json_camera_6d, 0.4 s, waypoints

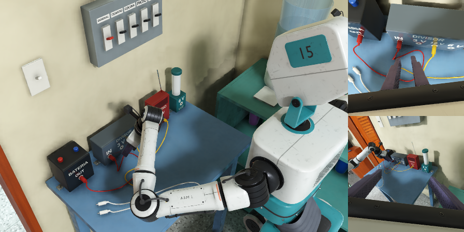R 455 -249 1340, -92 33 20, 8 -33 94, 128. L -182 134 1344, -42 53 74, 42 -61 67, 27. Base. Camera 1111, 1 -74 -68
{"right": {"position": [0.455, -0.249, 1.340], "rotation": [-0.376, -0.885, -0.276, 0.085, -0.329, 0.940], "gripper": 0.128}, "left": {"position": [-0.182, 0.134, 1.344], "rotation": [-0.807, -0.589, -0.036, 0.417, -0.612, 0.671], "gripper": 0.027}, "base": [0.000, 0.000, 0.000]}

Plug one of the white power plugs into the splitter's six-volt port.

{"right": {"position": [0.455, -0.249, 1.340], "rotation": [-0.376, -0.885, -0.276, 0.086, -0.330, 0.940], "gripper": 0.128}, "left": {"position": [-0.217, 0.217, 1.265], "rotation": [-0.886, -0.295, -0.359, -0.072, -0.676, 0.734], "gripper": 0.027}, "base": [0.000, 0.000, 0.000]}
